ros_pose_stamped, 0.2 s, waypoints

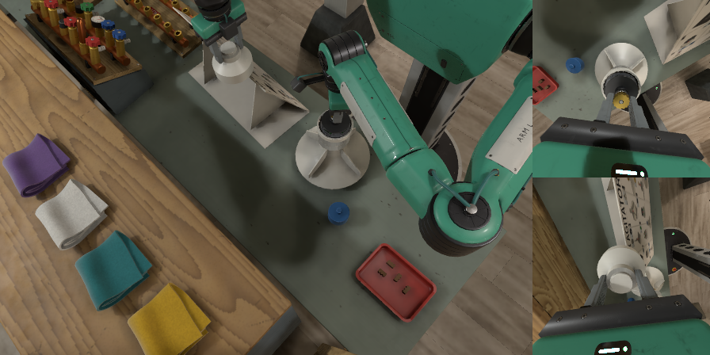R 446 -312 362, -1 1 -100, -100 8 1, 51. L 349 -49 262, -1 0 -100, -68 -73 0, 28. Camera 757 266 1076, -19 -35 -92, -72 68 -11
right_pose: {position: {x: 0.4459, y: -0.3122, z: 0.3625}, orientation: {x: 0.679, y: -0.734, z: -0.006, w: 0.001}}
right_gripper: {position: 0.0512}
left_pose: {position: {x: 0.3490, y: -0.0492, z: 0.2623}, orientation: {x: -0.930, y: 0.367, z: 0.004, w: 0.001}}
left_gripper: {position: 0.0285}

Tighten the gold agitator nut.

right_pose: {position: {x: 0.4464, y: -0.3120, z: 0.3626}, orientation: {x: 0.681, y: -0.732, z: -0.004, w: 0.001}}
right_gripper: {position: 0.0413}
left_pose: {position: {x: 0.3503, y: -0.0493, z: 0.2617}, orientation: {x: -0.802, y: 0.597, z: 0.003, w: -0.002}}
left_gripper: {position: 0.0003}
